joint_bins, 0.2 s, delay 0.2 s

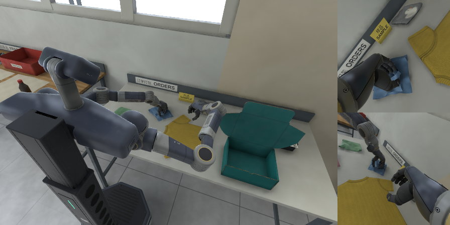R joints 81 81 -80 74 125 -69 -52, 498 -388 183, 9 29 -95, 74 62 26, 40, tips 15 19 124, 21 74 125, 4 74 125, -13 75 122, -27 76 109. L joints -11 73 -85 48 48 -54 47, 605 -147 30, -1 0 -100, -93 38 1, 28, tips 15 -25 124, 21 -68 125, 4 -68 125, -12 -69 122, -27 -70 110. Torso joints 543. Base. Camera -334 -491 923, 72 22 -66, 33 -94 4

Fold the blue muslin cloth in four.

128 128 128 128 128 128 128 106 128 128 128 128 128 128 128 128 128 128 128 128 128 128 128 128 127 128 127 128 129 128 46 128 128 128 128 129 128 128 129 128 128 129 128 128 129 128 128 128 128 128
